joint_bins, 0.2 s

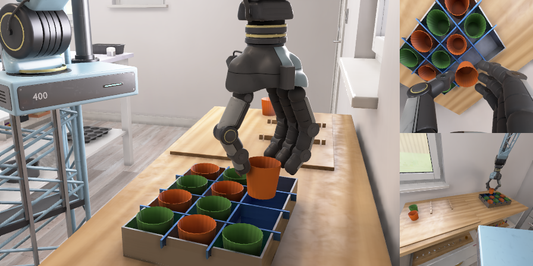R joints -14 37 -16 97 15 49 -77, 758 32 131, 1 2 -100, 38 93 2, 49, tips 0 -36 176, 30 33 178, 0 36 178, -30 33 178. Torso joints 544. Camera 1111 -466 356, -67 68 -29, 71 70 0

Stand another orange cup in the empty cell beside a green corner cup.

137 132 128 121 129 132 124 58 128 128 128 128 128 128 128 128 128 128 128 128 128
